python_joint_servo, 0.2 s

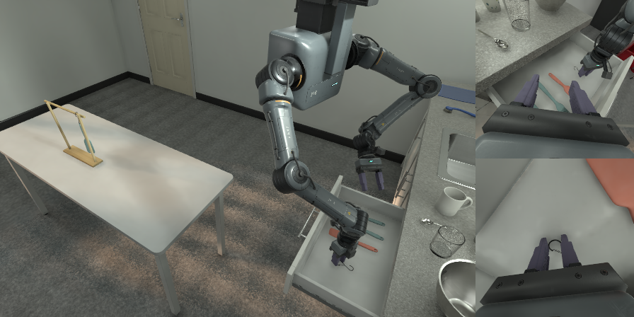R joints 45 28 -86 65 -55 -26 131, 435 -200 12, 0 0 -100, 24 97 0, 26. L joints 71 32 -145 120 50 -48 -117, 378 51 222, 66 -48 -57, -59 -81 0, 60. Torso joints 587. Base. Camera 662 -939 1050, -60 51 -62, 65 76 1
right.servo_j([0.793, 0.486, -1.505, 1.133, -0.956, -0.458, 2.293])
right.gripper.move(0.026)
left.servo_j([1.233, 0.566, -2.538, 2.091, 0.872, -0.838, -2.050])
left.gripper.move(0.060)
torso.move(0.587)
base.move(0.000, 0.000, 0.000)

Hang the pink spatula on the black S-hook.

right.servo_j([0.796, 0.510, -1.498, 1.183, -0.963, -0.477, 2.307])
right.gripper.move(0.000)
left.servo_j([1.232, 0.565, -2.538, 2.091, 0.873, -0.838, -2.050])
